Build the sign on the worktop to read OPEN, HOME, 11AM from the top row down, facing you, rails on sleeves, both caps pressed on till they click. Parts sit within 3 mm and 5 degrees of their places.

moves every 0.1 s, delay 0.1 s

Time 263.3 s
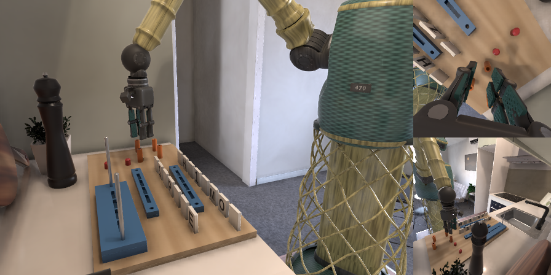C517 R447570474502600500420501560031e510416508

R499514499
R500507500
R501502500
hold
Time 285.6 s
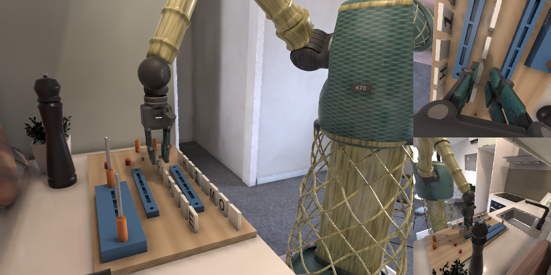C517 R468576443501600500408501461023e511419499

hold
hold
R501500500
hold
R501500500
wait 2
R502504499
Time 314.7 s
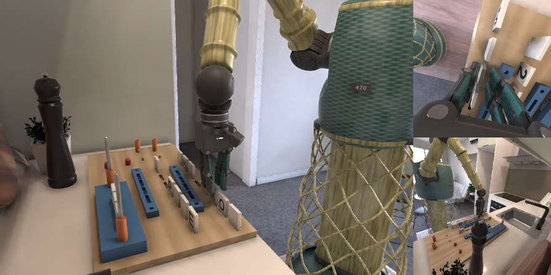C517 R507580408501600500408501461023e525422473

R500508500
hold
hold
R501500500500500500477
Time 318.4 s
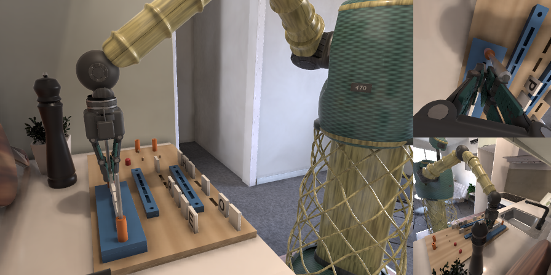C517 R444572407502600501592498539007e536445445

hold
hold
hold
R501502501
R501504500499500499500
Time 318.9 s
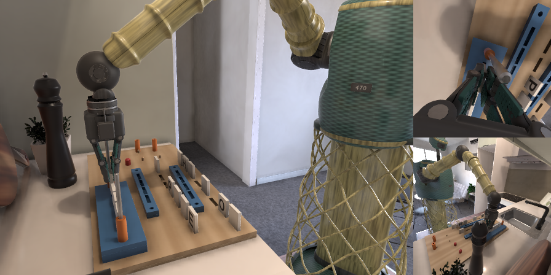C517 R445572407502600501592498539007e536445445

R501505500
R500505500
R500506500
R500505500
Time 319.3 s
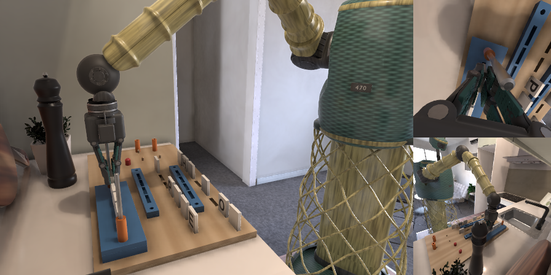C517 R445574407503600501592497539007e534446445

R500505500
R500506500
R500508500
R500509500
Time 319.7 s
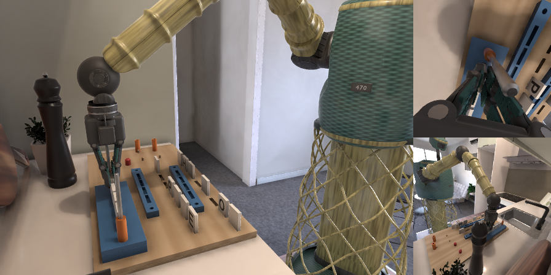C517 R445575408502600501592498539007e534447445

hold
R501501500500500500500
hold
hold
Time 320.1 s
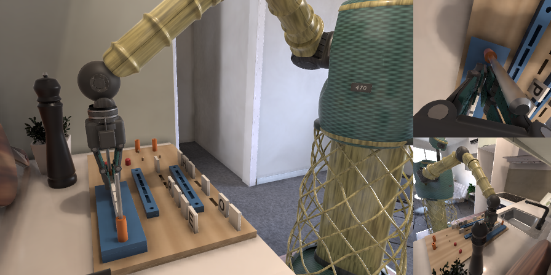C517 R445577407502600501592497539007e534447445

R500501500500500500516
hold
hold
hold
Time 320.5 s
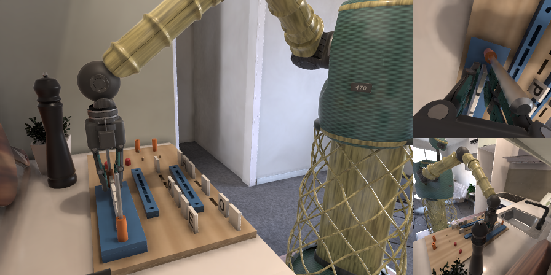C517 R445577407502600501592497539023e534448445

R501499500
R501496500
R500487500
R500475500
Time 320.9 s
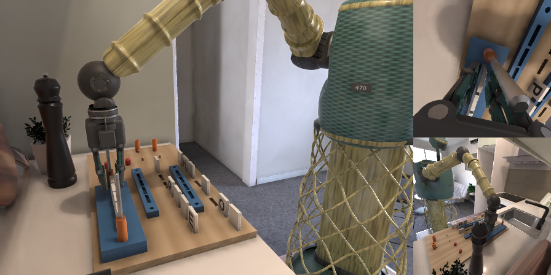C517 R445576407503600501592497539023e534446445

R501466500500500500519
R501461500
R502460502
R505460504
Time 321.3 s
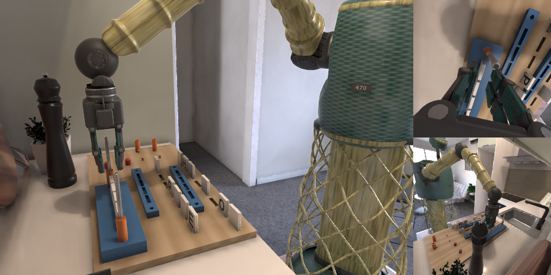C517 R445561407502600501592498539042e538437448

R510466507
R514475511500501500500
R516485513
R517495515
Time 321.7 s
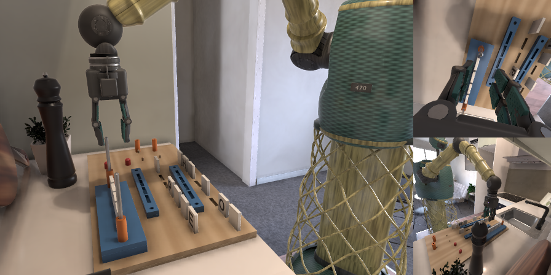C517 R449548411502600501592498538042e545427451

R517504516
R516513517
R513522518
R510531520
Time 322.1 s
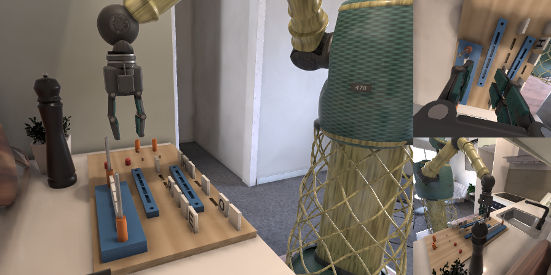C517 R456551418502600500592498538042e548423453

R504537521
R497539522500501501500
R492540522
R490539520
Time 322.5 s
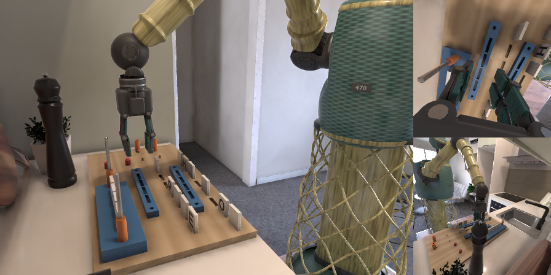C517 R457566427502600501593498538042e541427454

R491537519
R495532517
R499524514
R501513508
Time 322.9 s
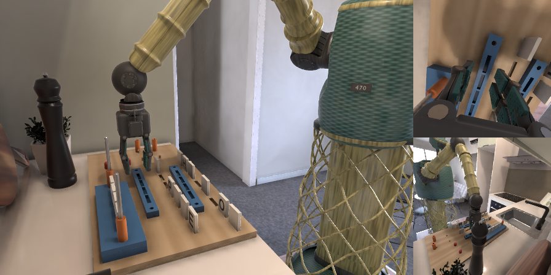C517 R454581435502600501593498538042e532434455

R501505503
R501502501
R501501500
hold
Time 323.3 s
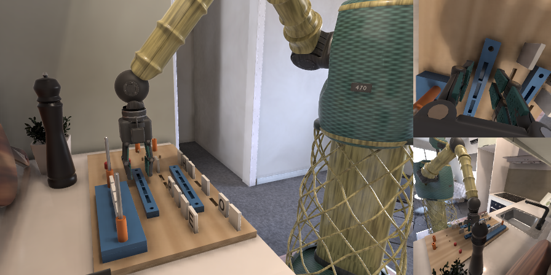C517 R454583437502600500593498538042e531434455

hold
R500503500
R500507500
R500511500
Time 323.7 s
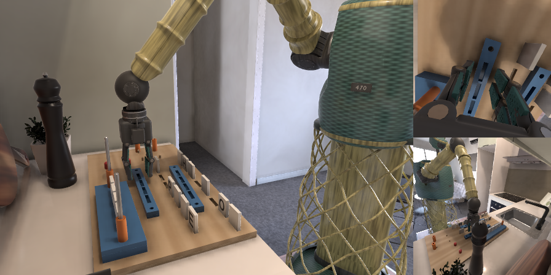C517 R454585437502600501593498538042e531435455

R500511500
R500508500
R500505500
hold
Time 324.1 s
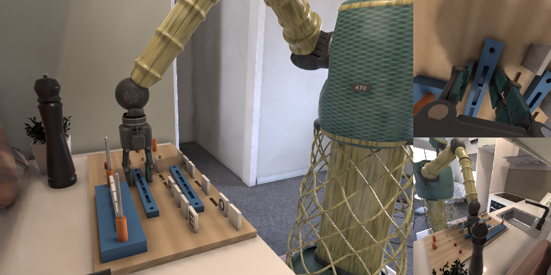C517 R454588437502600501593498538042e529437455

hold
R501501500500500500460
R501501500500500500460
R501501500500500500460
